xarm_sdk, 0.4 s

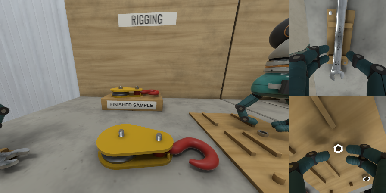R 466 -311 26, 0 0 -100, -49 -87 0, 29, tips 0 -23 130, 12 23 131, -12 22 131. L 335 356 45, 0 0 -100, 100 1 0, 34, tips 0 26 145, 12 -25 147, -12 -25 146. Base. Head 4 14. Camera 201 6 174, 97 7 -24, 7 -100 0
right.set_servo_cartesian([465.5, -311.5, 26.1, 179.9, 0.1, -29.3])
right.set_gripper_position(195)
right.move_thumb(0.0, -23.5, 129.7)
right.move_index(11.5, 22.7, 130.6)
right.move_middle(-11.5, 22.4, 130.7)
left.set_servo_cartesian([334.5, 356.1, 44.8, -179.9, 0.1, 90.5])
left.set_gripper_position(230)
left.move_thumb(0.0, 26.2, 145.0)
left.move_index(11.5, -25.1, 146.8)
left.move_middle(-11.5, -24.8, 146.3)
base.move(0.0, 0.0, 0.0)
head.move(3.9, 14.0)

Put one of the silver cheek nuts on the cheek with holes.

right.set_servo_cartesian([465.3, -310.8, 20.5, 179.8, 0.3, -29.2])
right.set_gripper_position(193)
right.move_thumb(0.0, -23.3, 129.6)
right.move_index(11.5, 22.4, 130.6)
right.move_middle(-11.5, 23.1, 130.4)
left.set_servo_cartesian([334.4, 356.0, 45.1, -179.9, 0.1, 90.4])
left.set_gripper_position(232)
left.move_thumb(0.0, 26.5, 145.1)
left.move_index(11.5, -25.1, 146.1)
left.move_middle(-11.5, -25.2, 146.4)
base.move(0.0, 0.1, 0.0)
head.move(3.8, 14.0)
